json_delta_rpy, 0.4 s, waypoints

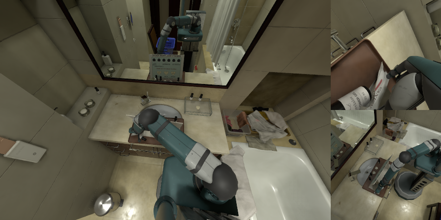R 390 500 805, 33 -15 -93, 6 99 -14, 55, tips 15 1 126, 15 99 126, 7 43 75. Base. Head 8 55. Camera 8 178 1755, 57 8 -82, 14 -99 0

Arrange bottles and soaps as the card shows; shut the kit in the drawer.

{"arm": {"position": {"x": 0.6, "y": -8.2, "z": -17.2}, "rotation": {"roll": -3.0, "pitch": 1.0, "yaw": 0.6}, "grip": 1.00, "thumb": {"thumb_x": 3.3, "thumb_y": -31.9, "thumb_z": -11.4}, "index": {"index_x": 16.2, "index_y": 36.0, "index_z": -20.6}, "middle": {"middle_x": 0.0, "middle_y": 0.0, "middle_z": -0.8}}, "base": {"forward": 0.0, "left": 0.0, "turn_left": -0.1}, "head": {"pan": 0.0, "tilt": -0.1}}
